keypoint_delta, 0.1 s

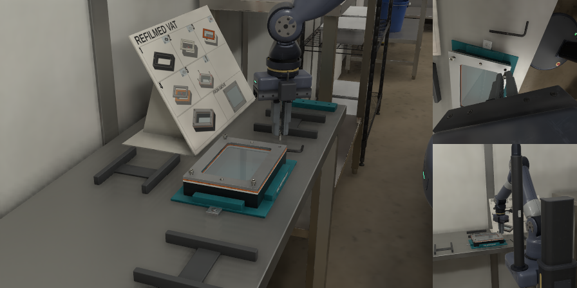R 130 433 1058, -1 100 0, 98 1 18, 8. Base. Camera 1382, 0 40 91, 100 1 0

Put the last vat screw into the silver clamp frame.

R500503500508500502492499499 B500500500
